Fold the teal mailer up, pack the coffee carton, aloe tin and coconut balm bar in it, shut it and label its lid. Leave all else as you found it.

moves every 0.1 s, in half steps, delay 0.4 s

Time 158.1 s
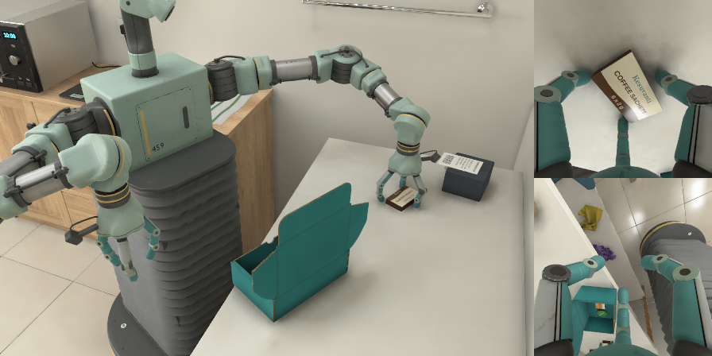C534 R428664423505600495478506597056t500464646i531518646m469518647e359622411 L590706532500600500565500424095t500555647i548472647m452472647e551627588

Lt500496498i495504499m506504499
Lt500491498i491508498m511508498
Lt500486497i487510497m515511497
Lm512509497
L497494503t500483497i487511497m508509498
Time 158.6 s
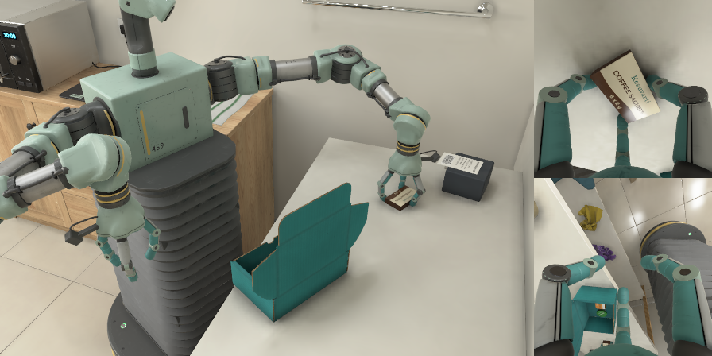C534 R428664423505600495478506597056t500464646i531518646m469518647e359622411 L590706532500600500565500424074t500543647i538476647m460476647e551627588

L497470503t500484497i492511498m504509499
L497440503i497511498m503511499
L499404501i499512498m503512498
L497382500
L497368500i499512498m502512498
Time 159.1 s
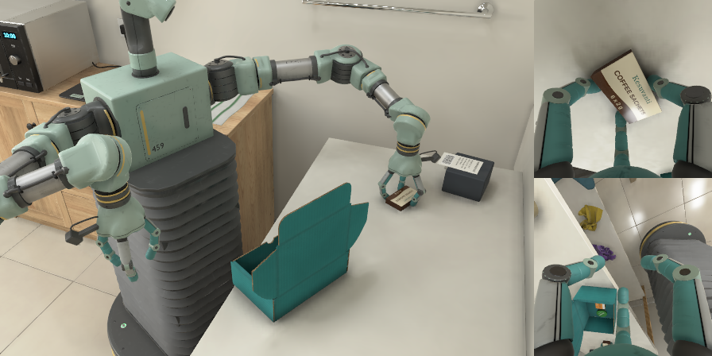C534 R428664423505600495478506597056t500464646i531518646m469518647e359622411 L590707532500600500565500424062t500544646i530478645m470478645e551627588

L497370500
L497402500i500512499m500512499
hold
hold
hold
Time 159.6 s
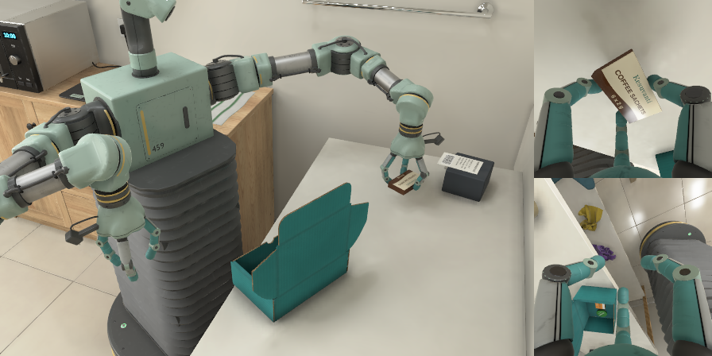C534 R428664423505600495478506597056t500464646i531518646m469518647e359622411 L590690532500600500565500424062t500544647i530480645m470479645e550620591

hold
L499496501
L491494497
L465490473
L434486445
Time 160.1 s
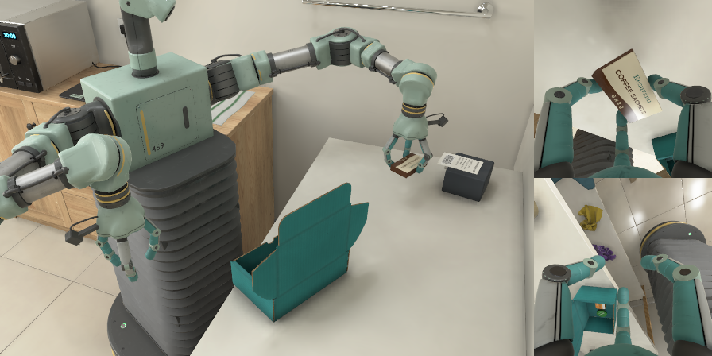C534 R428664423505600495478506597056t500464646i531518646m469518647e359622411 L590678532500600500565500424062t500545647i530480646m469480646e549615591

L406482422i501512498m499512498
L395480413
L389480411e502478449
L389480411
L389480411
L390480412
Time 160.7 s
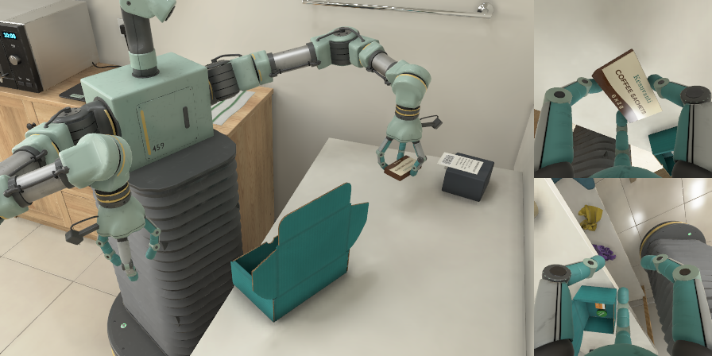C534 R428664423505600495478506597056t500464646i531518646m469518647e359622411 L582677526500600500565500424063t500545647i530480646m469480646e549614588

L390480412
L390480412
L389480411
L390480409
L390482409
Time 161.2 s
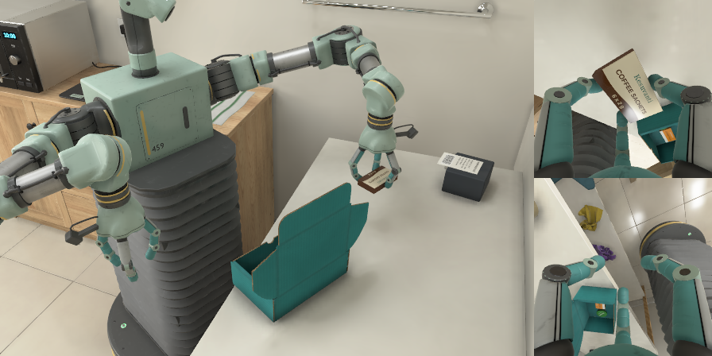C534 R428664423505600495478506597056t500464646i531518646m469518647e359622411 L561673508501600500565500424062t500545647i530481645m469480645e550610577

L392484411
L392490411
L392498411
L393512412
L395526413499502501500
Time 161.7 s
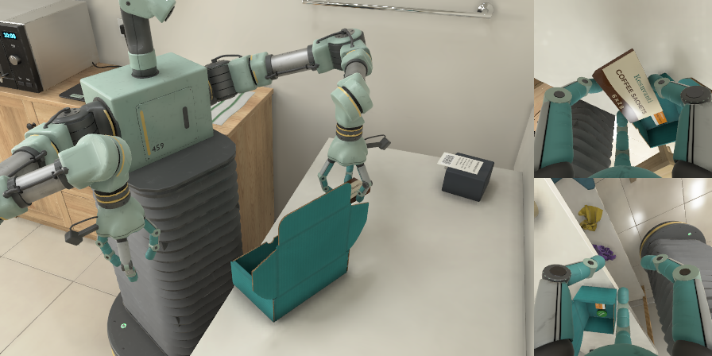C534 R428664423505600495478506597056t500464646i531518646m469518647e359622411 L540670489501600501565500424063t500545647i530481645m469480645e548606559

L396538415
L398546416
L400550416
L406550422
L431536445
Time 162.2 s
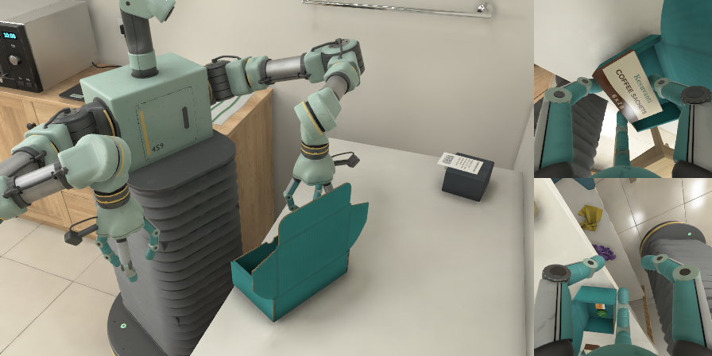C534 R428664423505600495478506597056t500464646i531518646m469518647e359622411 L519671471501600501565500424062t500545647i530481645m469480645e542606537

L460520470
hold
hold
hold
hold
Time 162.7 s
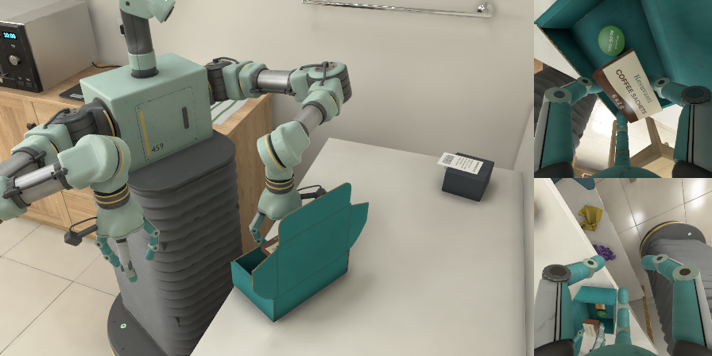C534 R428664423505600495478506597056t500464646i531518646m469518647e359622411 L500680454500600501564501424062t500545647i530481645m469480645e531613517

hold
hold
L502498504
L503498506
hold
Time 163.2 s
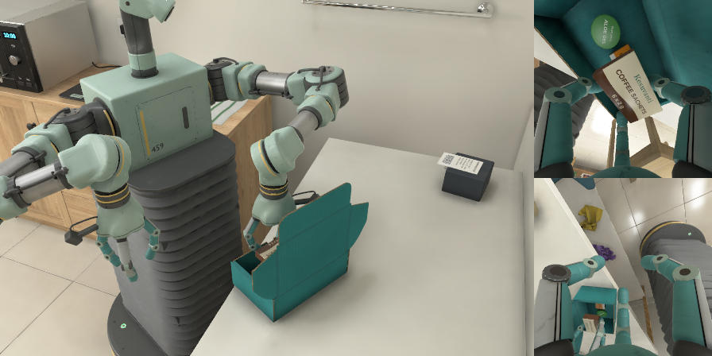C534 R428664423505600495478506597056t500464646i531518646m469518647e359622411 L498681453500600500565500424063t500545647i530481645m469480645e530614515

hold
hold
hold
L500532503
L500566503
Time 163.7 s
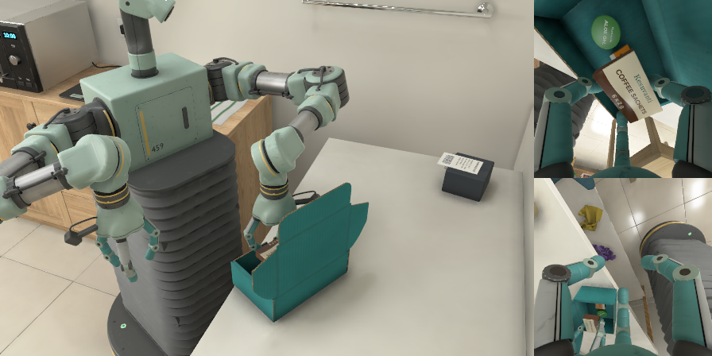C534 R428664423505600495478506597056t500464646i531518646m469518647e359622411 L498681453500600500564500424063t500545647i530481645m469480645e530614516

L500594503
L500600503
L500586503
L499568504
L499540504
hold
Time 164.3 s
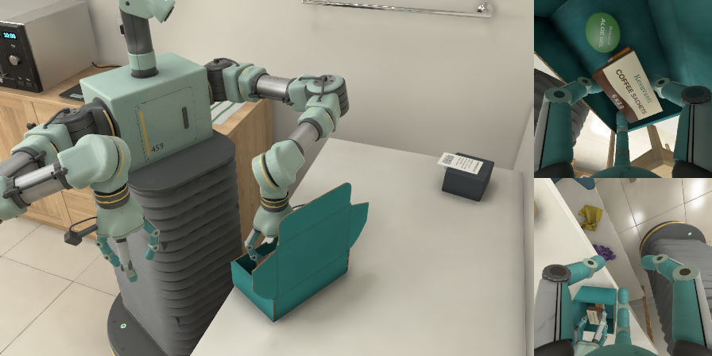C534 R428664423505600495478506597056t500464646i531518646m469518647e359622411 L498694453500600500564500424063t500545647i530481645m469480645e531622514

L500506503
hold
hold
R523484499500484500500t500504500i497498500m504498500 Lt500486498i499505500m501505500
R545472496499470499500t500505500i496498500m504497500 Lt500495499i500503500m500503500
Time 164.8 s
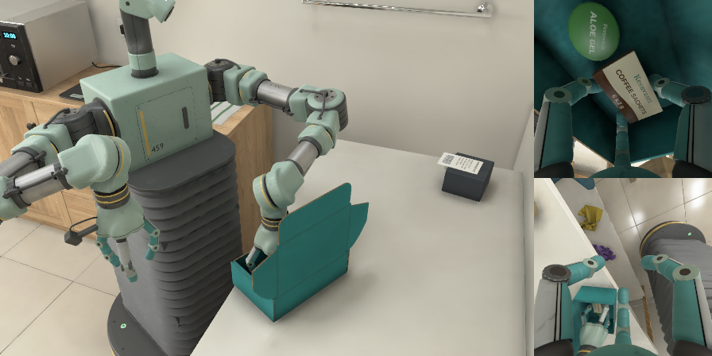C534 R428664423505600495478506597056t500464646i531518646m469518647e359622411 L498702453500600500564500424063t500545647i530481645m469480645e531628514

R564460494499456499500t500505500i496498500m504497500 Lt500501500i501500500m499500500
R571458493499452499500t500502500i498499500 L500494503t500503500i502500500m498500500
R573456493499450499500t500507498i492495497m509495497 L500466503t500503500i504499500m496499500
R573456493499450499500t500502500i498499500m502499500 L500430503t500504500i505499500m495499500
R572456494499450499500t500505499i494496499m507496498 L503392506t500505500i510496501m490496501
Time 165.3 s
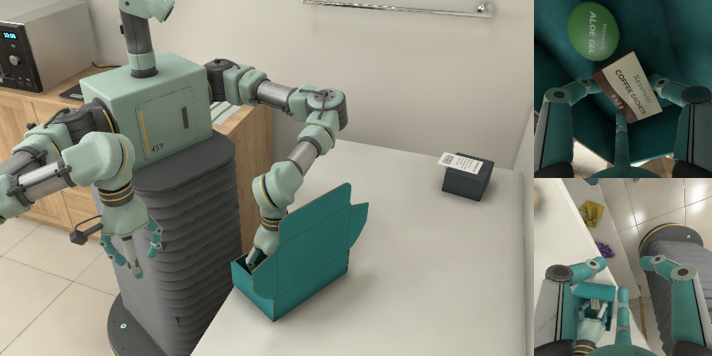C534 R431662423506600495469506595049t500468646i528516646m472516647e361621411 L498702453500600500564500424064t500546647i530480646m469479646e531628514

R572456494499450499500t500497501i503502502m497502501 L509374514500502500500t500503500m492497501
R572462494499450499500m497502501 L529380536500508500500t500499500
R572466494497450497500 L551398560499516501500t500496500i503499500
R573474493497450497500 L573422583497520500500
R573480493497450497500 L586438596497524500500m499500500
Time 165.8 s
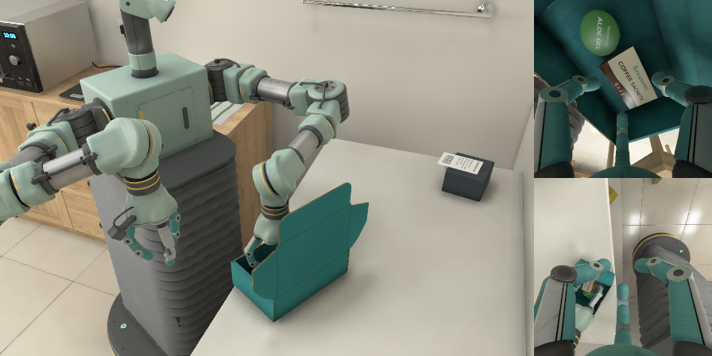C534 R446654421508600497439507579036t500473646i523513645m478512645e374614410 L499692453500600500564500424078t500552647i538477646m462477646e531622515

R573488493499450499500 L592446604497526500500
R573492493499450499500 L593450605499526501500
R572500491499450499500 L593452605497526500500
R571504493499450499500 L594452604497526500500
R572510491497450497500 L592452604497526500500
